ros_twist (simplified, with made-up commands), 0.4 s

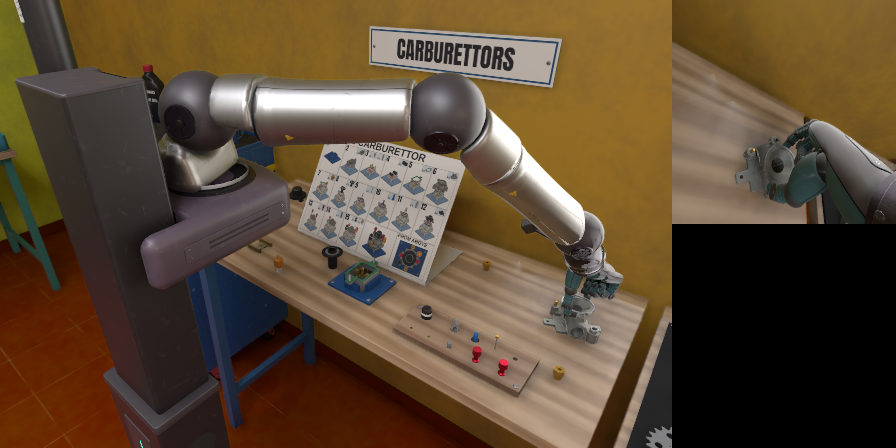R 545 -477 62, 0 0 -100, 97 -25 0, 35, tips 15 13 124, 15 81 125, 6 43 67, -10 40 59, -21 40 53. Base. Camera -316 -592 657, 66 58 -48, 65 -76 -2

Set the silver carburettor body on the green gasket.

twist: {linear: {x: -0.035, y: 0.056, z: 0.051}, angular: {x: 0.00, y: -0.01, z: -0.35}}
gripper: {position: 0.020}
thumb: {thumb_x: 0.000, thumb_y: 0.000, thumb_z: 0.000}
index: {index_x: 0.000, index_y: 0.000, index_z: 0.000}
middle: {middle_x: 0.000, middle_y: 0.000, middle_z: -0.010}
ring: {ring_x: 0.000, ring_y: 0.003, ring_z: -0.006}
little: {little_x: 0.000, little_y: 0.001, little_z: -0.003}
cmd_vel: {linear: {x: 0.000, y: 0.000}, angular: {z: 0.000}}
